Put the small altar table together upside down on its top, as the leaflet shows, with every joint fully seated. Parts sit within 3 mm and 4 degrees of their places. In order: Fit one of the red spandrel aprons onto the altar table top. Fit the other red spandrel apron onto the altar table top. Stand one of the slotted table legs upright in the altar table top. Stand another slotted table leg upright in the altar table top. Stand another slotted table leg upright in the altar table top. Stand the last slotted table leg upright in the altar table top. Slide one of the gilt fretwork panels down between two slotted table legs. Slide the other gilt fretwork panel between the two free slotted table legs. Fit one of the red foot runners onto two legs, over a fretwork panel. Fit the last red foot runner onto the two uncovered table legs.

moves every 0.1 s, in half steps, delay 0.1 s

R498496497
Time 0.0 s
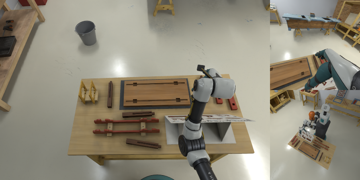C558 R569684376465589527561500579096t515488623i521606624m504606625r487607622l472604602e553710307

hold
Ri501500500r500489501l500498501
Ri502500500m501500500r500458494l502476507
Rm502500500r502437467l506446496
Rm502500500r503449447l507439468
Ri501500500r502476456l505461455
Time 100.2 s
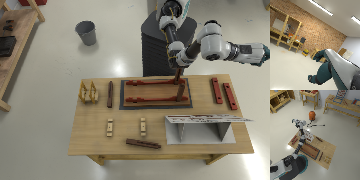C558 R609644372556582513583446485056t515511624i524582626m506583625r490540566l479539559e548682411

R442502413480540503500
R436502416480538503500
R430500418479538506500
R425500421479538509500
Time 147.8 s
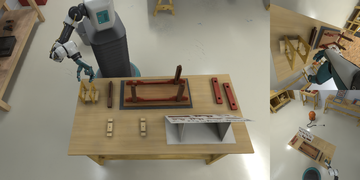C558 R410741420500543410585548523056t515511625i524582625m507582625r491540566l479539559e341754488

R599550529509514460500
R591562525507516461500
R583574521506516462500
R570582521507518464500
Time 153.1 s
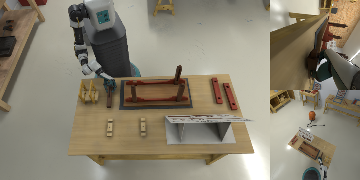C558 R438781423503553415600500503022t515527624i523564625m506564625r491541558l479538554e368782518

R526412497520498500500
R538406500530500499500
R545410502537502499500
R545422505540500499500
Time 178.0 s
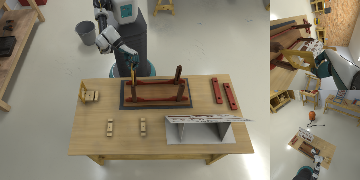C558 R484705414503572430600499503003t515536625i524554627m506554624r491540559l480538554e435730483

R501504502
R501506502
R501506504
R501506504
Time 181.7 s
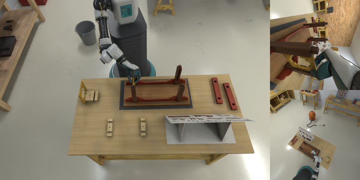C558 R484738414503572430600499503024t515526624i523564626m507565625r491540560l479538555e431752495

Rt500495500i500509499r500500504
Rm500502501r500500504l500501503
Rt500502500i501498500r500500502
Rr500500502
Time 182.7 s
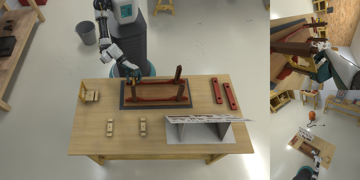C558 R484736415503572430600499503036t515521624i524573625m507572626r490540566l479539559e431752494

R502440519
R494442512
R482452506
R461462503
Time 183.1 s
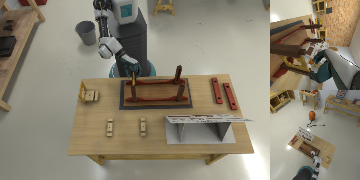C558 R484727417503572430600499503036t515521624i524573625m507572626r490540566l479539559e432748492

R438466503
R416478500
R399500498500502500500
R392520496
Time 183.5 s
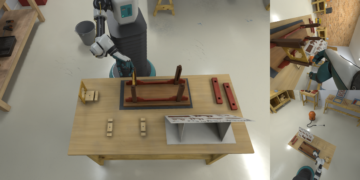C558 R470722417503572430600499503036t515521624i524573625m507572626r490540566l479539559e422744489

R389528498
R389532498
R390532500
R390534500500500503500
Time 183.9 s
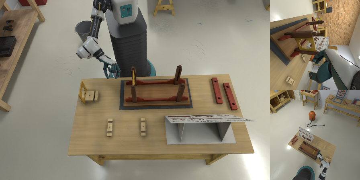C558 R446729416502572430600499502036t515521624i524573625m507572626r490540566l479539559e396746495

R390532500
R389534498
R389532498
R392532499
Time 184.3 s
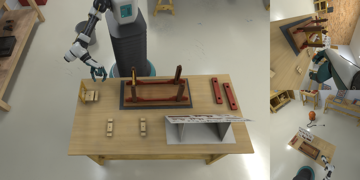C558 R424736415502572430600500503036t515521624i524573625m507572626r490540566l479539559e377744504

R392532499
R394530497
R399526498498502501500
R415522498
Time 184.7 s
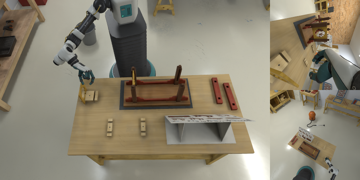C558 R403742414502571430600500502036t515521624i524573625m507572626r490540566l479539559e365739513

R435520498
R453520496
R476520496
R492516496
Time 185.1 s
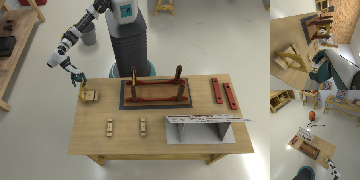C558 R393746413501571430600500502036t515521624i524573625m507572626r490540566l479539559e362737515

hold
hold
hold
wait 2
R501496502
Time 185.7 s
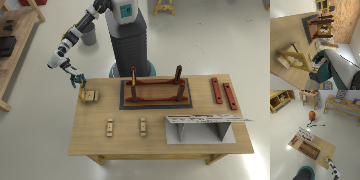C558 R392748413501571430600500502036t515521624i524573625m507572626r490540566l479539559e362738515

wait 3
R502510496499500498500t500504500i500495500m500494500
R503526490
R502536486t500504500i500495500m500494500
R500532487t500503500i500495500m500494500
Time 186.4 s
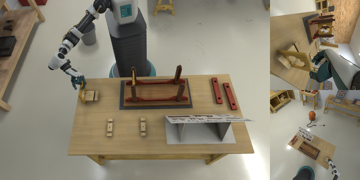C558 R392752411502571430600500502028t515524624i524568625m507567626r490540566l479539559e363739515

R501524492t500503500i500495500m500494500
R501518494498500501500t500503500i500495500m500494500
Rt500504500i500494500m500494499
Rt500504500i500495500m500494500
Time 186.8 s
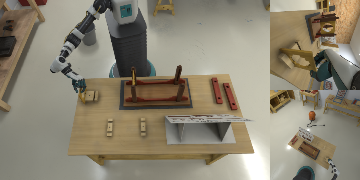C558 R392757409502571429600500502018t515528624i524562626m507560626r490540566l479539559e366742514

R501496502t500504500i500494500m500494500
Rt500504500i500494500m500495500
Rt500504501i500494500m500495500
Rt500504500i500494499
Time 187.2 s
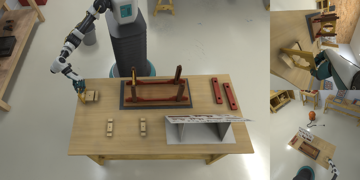C558 R392758409501571429600500502007t515532624i524555626m507553626r490540566l479539559e366742514

Rt500504499i499498499m499497499
Rt501512495i498496497m499495496r500500498l500501498
Rt502519492i497493496m499491494r500500497l501500497
Rt502519493i498492497l501500497
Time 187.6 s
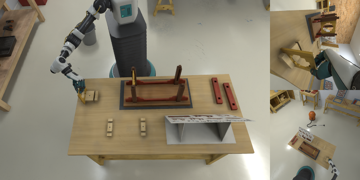C558 R392758409501571429600500502004t515534624i523553625m506552625r490540565l479539558e366742514

Rm499490495r500500497l501500497
Rt502518494r500500497
Rl500500498
Rr499500497l500500498
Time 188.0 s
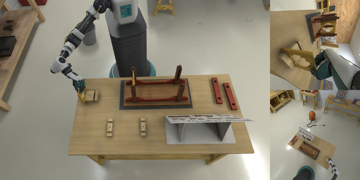C558 R392758409502571429600500502003t515534624i523553625m506552625r491540560l479539554e366742514

hold
Rl501499500
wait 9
R502474503
R502450503
R503432500
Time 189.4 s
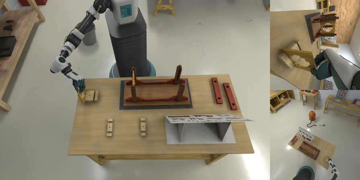C558 R392754409501570429600500502003t515534624i523553625m506552625r490540559l479538554e366741513

R504430499
R510418497500502500500
R516406495
R525394496500504500500
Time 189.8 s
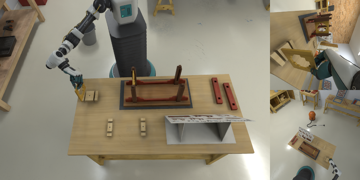C558 R393741408501571429600500501003t515534624i523553625m506552625r490540559l479538554e367737510

R528388496500504500500
R533388497500506500500
R536388497499506498500
R540390496499508498500
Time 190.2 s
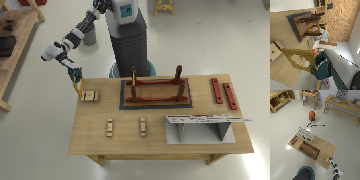C558 R398721406499571429600500498003t515534624i523553625m506552625r490540559l479538554e371730501

R540390496498508501500
R542390498498508501500
R541394501500508500500
R537404501499508498500
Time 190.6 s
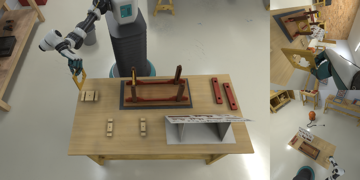C558 R406700405495570429600500493003t515534624i523553625m506552625r490540559l479538554e380721492

R532414502499508498500
R527432502
R522444503500504500500
R515466503
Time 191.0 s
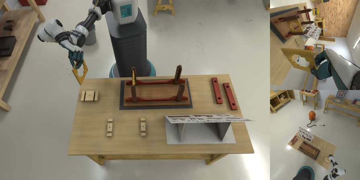C558 R411685405493570429599499489003t515534624i523553625m506552625r490540559l479538554e388711486

hold
hold
hold
hold
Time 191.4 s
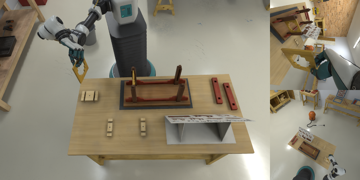C558 R413683405492570429599499488003t515534624i523553625m506552625r490540559l479538554e390708484

hold
B501504501
B503511502
B505521503
B507529504
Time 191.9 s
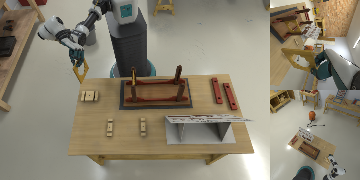C558 R414683405493570429599499488003t515534624i523553625m506552625r490540559l479538554e392708484

B509538506
B510545508
B512552509
B513558509
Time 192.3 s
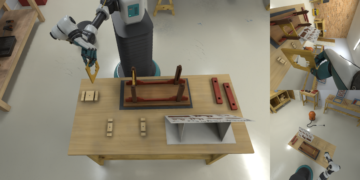C558 R436683405494570429600499490003t515534624i523553625m506552625r490540559l479538554e416708483

B514562510
B515567511
R498496504 B516571512
B517573512
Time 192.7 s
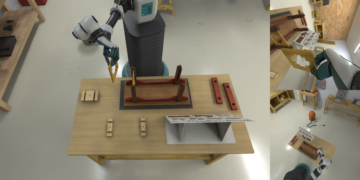C558 R468683406496570429600499493003t515534624i523553625m506552625r490540559l479538554e446708484

B517571512
B517572512
B516571512
B515569511
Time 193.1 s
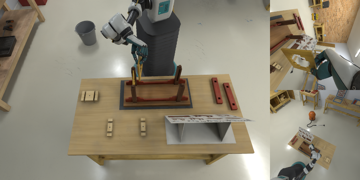C558 R505683407498570429600499497003t515534624i523553625m506552625r490540559l479538554e480708485

B514565511
B514561510
B513555509
B511549508
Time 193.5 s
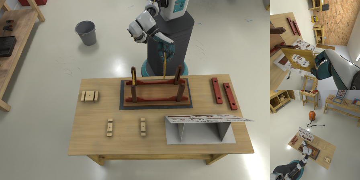C558 R534683410500570429600499499003t515534624i523553625m506552625r490540559l479538554e502708486

B509542507
B508534506
B506525504
B504516503
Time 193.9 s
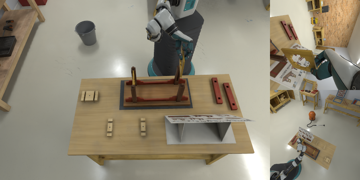C558 R556683413502570429600499501003t515534624i523553625m506552625r490540559l479538554e522708488

B502508501
hold
hold
hold
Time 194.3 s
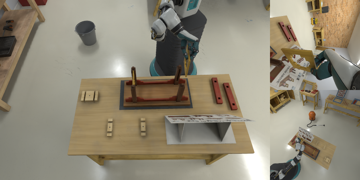C558 R560683413502570429600499502003t515534624i523553625m506552625r490540559l479538554e527708489

hold
R503518508502496503500
R497542510505492503500
R493560511508490504500
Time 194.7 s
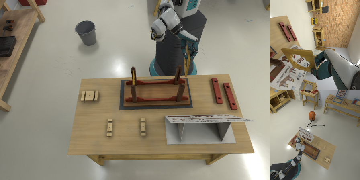C558 R561684413502571429600499503003t515534624i523553625m506552625r490540559l479538554e527709489

R493558511507490502500
R499548508
R499534506501498502500
R501518504
